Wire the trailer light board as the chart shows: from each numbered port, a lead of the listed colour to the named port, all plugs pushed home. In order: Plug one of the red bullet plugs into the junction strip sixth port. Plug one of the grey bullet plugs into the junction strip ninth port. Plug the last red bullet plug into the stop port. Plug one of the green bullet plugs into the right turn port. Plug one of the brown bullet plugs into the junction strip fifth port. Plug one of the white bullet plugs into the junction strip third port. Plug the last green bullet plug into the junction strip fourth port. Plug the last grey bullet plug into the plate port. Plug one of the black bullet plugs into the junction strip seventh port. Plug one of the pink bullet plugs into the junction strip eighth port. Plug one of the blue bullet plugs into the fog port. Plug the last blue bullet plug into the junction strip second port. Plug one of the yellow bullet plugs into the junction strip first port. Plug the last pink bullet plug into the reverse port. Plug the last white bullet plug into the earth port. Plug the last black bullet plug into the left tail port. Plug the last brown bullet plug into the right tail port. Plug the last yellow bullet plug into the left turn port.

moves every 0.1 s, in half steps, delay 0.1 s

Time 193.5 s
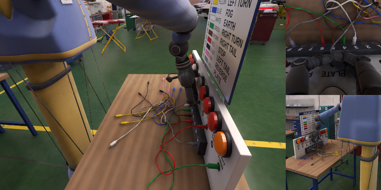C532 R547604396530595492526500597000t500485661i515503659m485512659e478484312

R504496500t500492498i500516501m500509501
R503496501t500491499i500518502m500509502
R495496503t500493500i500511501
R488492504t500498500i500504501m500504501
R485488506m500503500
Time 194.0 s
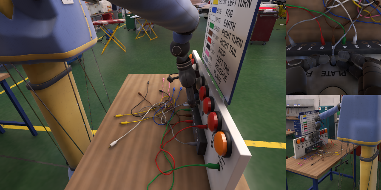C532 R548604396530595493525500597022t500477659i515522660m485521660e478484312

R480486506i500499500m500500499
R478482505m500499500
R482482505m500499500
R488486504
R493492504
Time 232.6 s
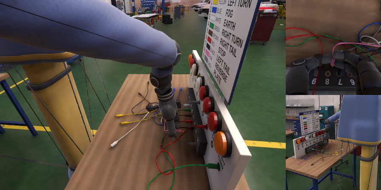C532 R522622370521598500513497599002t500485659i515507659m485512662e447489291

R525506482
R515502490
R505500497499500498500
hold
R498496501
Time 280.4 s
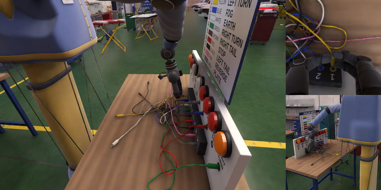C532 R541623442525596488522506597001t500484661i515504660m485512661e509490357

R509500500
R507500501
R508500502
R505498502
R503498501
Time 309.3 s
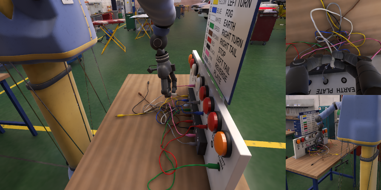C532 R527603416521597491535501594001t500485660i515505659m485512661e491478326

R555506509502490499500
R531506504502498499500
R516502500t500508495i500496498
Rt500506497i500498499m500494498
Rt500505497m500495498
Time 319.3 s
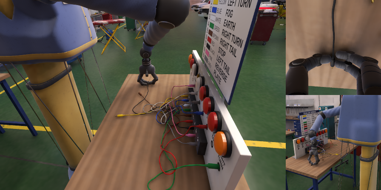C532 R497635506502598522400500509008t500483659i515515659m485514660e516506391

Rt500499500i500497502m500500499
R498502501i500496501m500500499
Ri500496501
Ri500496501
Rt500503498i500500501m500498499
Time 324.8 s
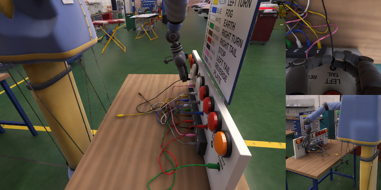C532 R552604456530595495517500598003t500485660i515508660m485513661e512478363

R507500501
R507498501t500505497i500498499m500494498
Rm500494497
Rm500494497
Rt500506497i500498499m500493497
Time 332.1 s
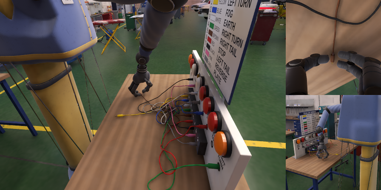C532 R484632467489598519412500452021t500477658i515521660m485521660e509491359

R501512502
R498506501
R498504501
hold
Ri500501502
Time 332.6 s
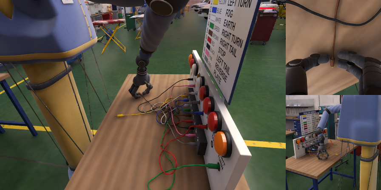C532 R484635466490598519412500453021t500477658i515520658m485521660e509493360

Ri500501503
hold
Rt500504500i500498503m500496500
Rt500505500i500497502m500495500
Ri500497501m500495500
Rt500504500i500496501m500495500
Rm500495500
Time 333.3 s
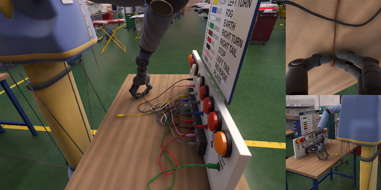C532 R484635466490598518412500453012t500482658i515517658m485516660e509493360

Rt500503500i500497502m500495500
Rt500503500i500497502m500495500
Rt500499500i500497502m500501500
Ri500497502
Ri500497501m500501499
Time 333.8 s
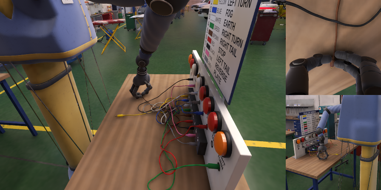C532 R484635466490598518412500453007t500484659i515512659m485514661e509493360

Ri500497502
Ri500497502
Ri500497502
Ri500497501
Ri500496501
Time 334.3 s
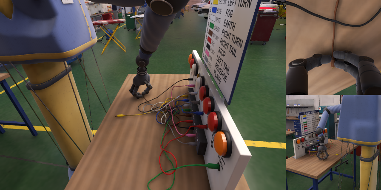C532 R484635466490598518412500453005t500483659i515508659m485514660e509493360

hold
Ri500497501
Ri500497501
Rt500504498i500500501m500498499
Rm500497499
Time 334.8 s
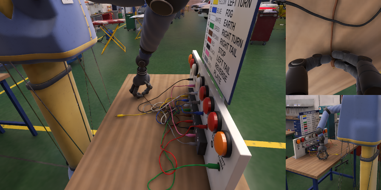C532 R484635466490598518412500453004t500483659i515505659m485514660e509493360

R499500503t500505498i500500501
R499496503i500499500
R499488503t500505498m500496498
R496480502t500505498i500497499m500495498
R496472502i500498499
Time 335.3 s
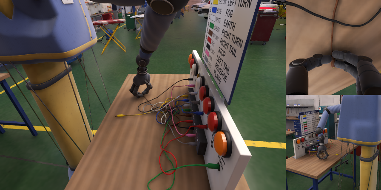C532 R484633466490598519412500452003t500484659i515506659m485514660e509493360

R499468503t500504498m500496498
R499466503
R497470504
R499478503
R499488503
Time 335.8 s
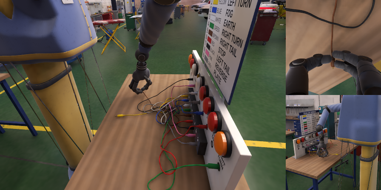C532 R484626466490598519412500452003t500484659i515506660m485514660e510487358

R498494501
hold
hold
hold
hold
R496498509
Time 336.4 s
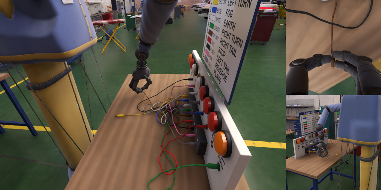C532 R484625466490598519412500452003t500484659i515506660m485513660e510486358

R492498518e507498512
R485496531
R480494543
R474492553
R474492557
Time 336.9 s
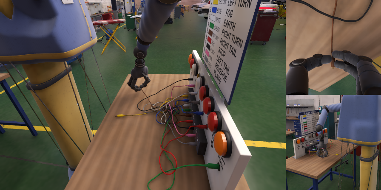C532 R481624473490598519412500452003t500484659i515506660m485513660e512487364

R472492558
R473494555
R474494553e514506552
R476492549
R483494536
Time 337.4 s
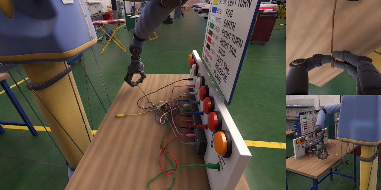C532 R474623487490598519412500452003t500484659i515506660m485513660e516490379

R490496524
R494498510
R496498505
hold
hold
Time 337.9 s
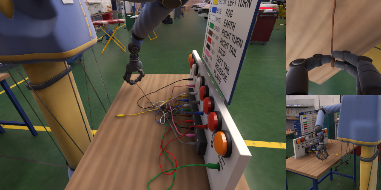C532 R472622491490598519412500452003t500484659i515506660m485513660e518491385

R503490489
R506480469
R513472436500504500500
R522470409500510500500e472462388
R526472388500524500500e458460366
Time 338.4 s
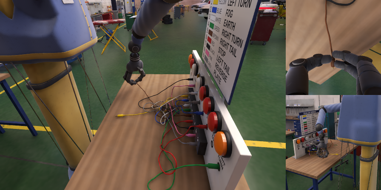C532 R476617479491598519410500455003t500484659i515506660m485513660e514485370

R528474383500538500500e444468353
R530476382500550500500e430476352
R528478383501558502500e417478354
R530480382500562500500t500505497i500497498m500495498e410478357
R530482382498564501500t500506497i500496498e405482369
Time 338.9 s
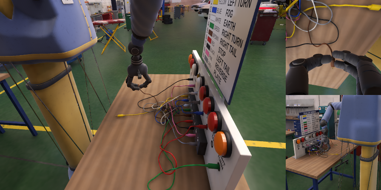C532 R483612450499597522400500494003t500484659i515506660m485513660e500479340

R530480382498564501500t500507496m500494498e401478378
R533482383500562500500t500508496i500495498e398478389
R533484383500562500500t500508495i500495497m500493497e394478395
R533484383498562501500i500494497
R536480385497562499500t500509495
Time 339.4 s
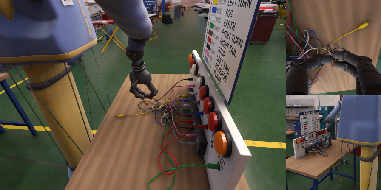C532 R492608418511597520414499551002t500485659i515505660m485513660e474473308

R535488384497564499500e404490431
R538486384499564498500e400496436
R539486386499562498500e400514440
R538486384498562501500e412516450
R541486385498562501500e428504463
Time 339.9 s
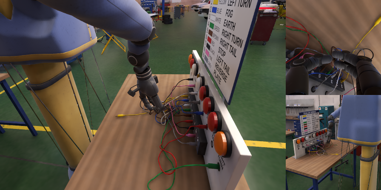C532 R502605386520597511456499590001t500485660i515505660m485513660e448471290

R546488387497562499500e446494475
R547490389497562499500e457496480
R551492391499558498500e466494484
R553496392499550498500e474494489
R557496404497534499500e488498495
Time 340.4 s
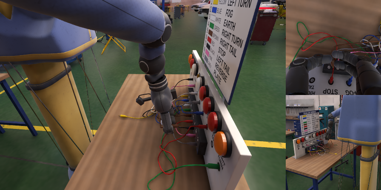C532 R516603355522598499510499599001t500485660i515505660m485513660e434471283

R557502420497520499500e502504499
R550504446
R539504470t500508495
R523500488
R510500497t500506496i500496498m500495498
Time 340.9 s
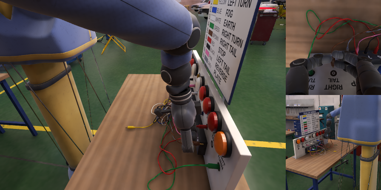C532 R529604338522598495523500597001t500485660i515505660m485513660e434471283

R503498501t500505497i500497499m500496498
hold
hold
hold
hold
R502496504499502494500
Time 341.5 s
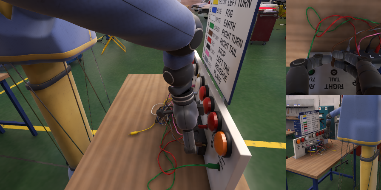C532 R530605338522597495523500597002t500485660i515505660m485513660e434471284

R507496505496502488500
R511494503497502490500
R515492503
R514494501
R511498503
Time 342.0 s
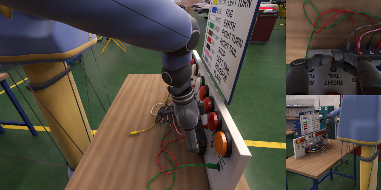C532 R533604338527596493524500597002t500485660i515505660m485513660e434472284

R509498500
R507498501
R507498501
R505498502
hold
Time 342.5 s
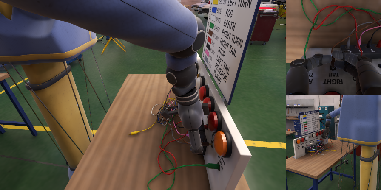C532 R535605338527596493524500597002t500485660i515505660m485513660e436472284

Rt500506496i500496498m500495498
Rt500507496m500494498
Rt500508495i500495497
Rt500510494i500493496m500492496
R501496502t500516490i500489493m500487493
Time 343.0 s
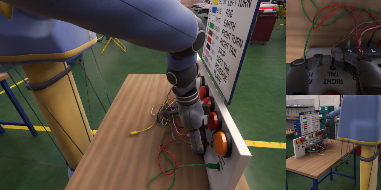C532 R535605338527596493524500597001t500485660i515505660m485513660e436472284

R503496501t500521485i500485490m500483490
Rm500482490
R504496503t500522485
R505496502i500486491
R507496501
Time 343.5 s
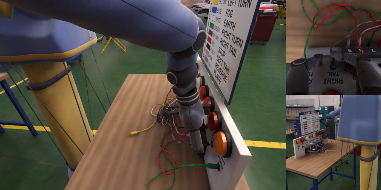C532 R536604338527596493524500597000t500485660i515502659m485513660e436472284

R510498502t500522484m500481491
R512498501
R513496500e511498503
R516496500e512498505
R520496499499500498500e514498504
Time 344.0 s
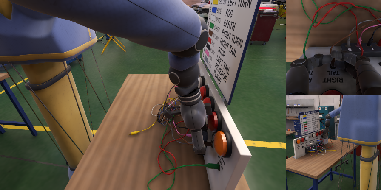C532 R537604337527596493524500597000t500485661i515502659m485513660e437472285

R520498499
R516498500
R513498500500500500500
R511498499t500516488i500494494m500488493
R507498501t500502496i500508499m500499498
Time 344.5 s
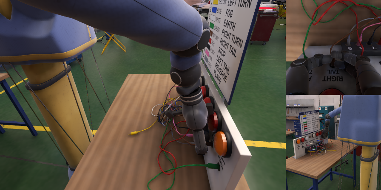C532 R538604337528596493524500597000t500485661i515502659m485513660e438471285

R505498502t500493498i500515500m500507500
R504496503t500492499i500517501m500508501
R497496504t500491500i500515502m500508501
R494492506t500496500i500507501m500507501
R488488507t500499500
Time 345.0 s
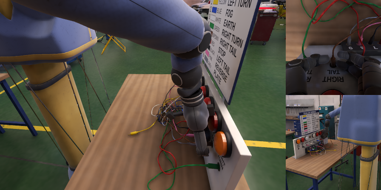C532 R539605337528596493524500597021t500477659i515521660m485520660e438471285

R483484507t500501500i500499500
R480482506m500501500
R480482504m500498500
R484484504
R490488503
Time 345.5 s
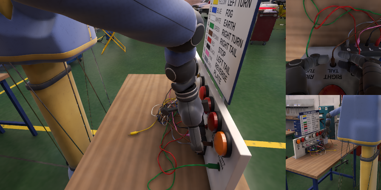C532 R535601338528596493524500597022t500477658i515521660m485523660e435470284

hold
R496496502
hold
R497496504
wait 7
R493494504
R485492506500498500500
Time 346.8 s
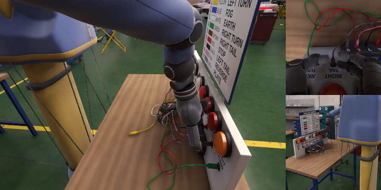C532 R534600338528596493524500597021t500477658i515521660m485521660e434470283

R469494514500492500500
R453498523500484500500e467500488
R445500529500460500500
R448502530501438502500
R453508527499428503500
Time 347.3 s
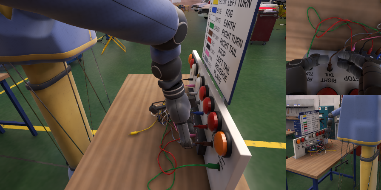C532 R525600342528596497509500600021t500477658i515521660m485521660e427470281

R460508526499426503500e460504489
R464506526501426502500e476498493
R467506527501426502500
R467508527500426500500
R464510526498426501500
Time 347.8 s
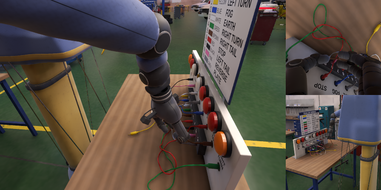C532 R515603349522596515445500583021t500477658i515521660m485521660e418470278

R464508526498426501500e502516499
R467508527498426501500
R467510527498426501500
R468510529498426501500
R469510530498426501500e543492513
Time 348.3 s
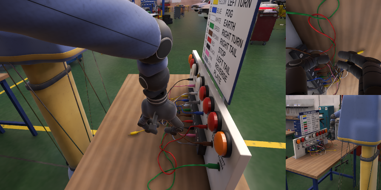C532 R505606356508597524405501530021t500477658i515521660m485521660e421472279

R469510530498426501500e549490515
R469510530498426501500e552492517
R468512529498426501500
R468512529497426499500
R469512530497426499500e549518519
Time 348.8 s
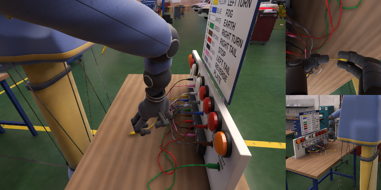C532 R497609363491597523407500462021t500477658i515521660m485521660e433470283

R469512530497426499500
R467516531498426501500
R467516531497426499500
R469514530499426498500e544526524
R467516531499426498500
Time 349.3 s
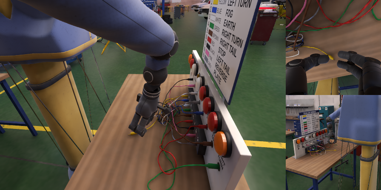C532 R488614370480597511453500412021t500477658i515521660m485521660e448473290

R463520533499428498500
R461526537499440498500
R459532538500458500500
R469528528500478500500
R483518516500492500500
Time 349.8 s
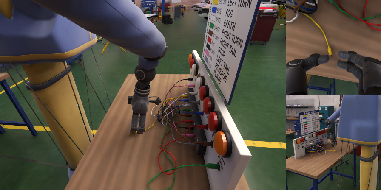C532 R479621378478598498508500400021t500477658i515521660m485521660e460479297

R494508506
hold
hold
hold
R502504504500496500500
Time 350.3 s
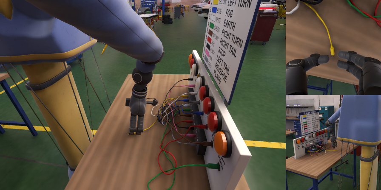C532 R477624380478598498512500401021t500477658i515521660m485521660e461481299

R506512506500490500500
R509526509500478500500
R512536510499468498500
R509538509497476499500e531518524
R504532507e520514516
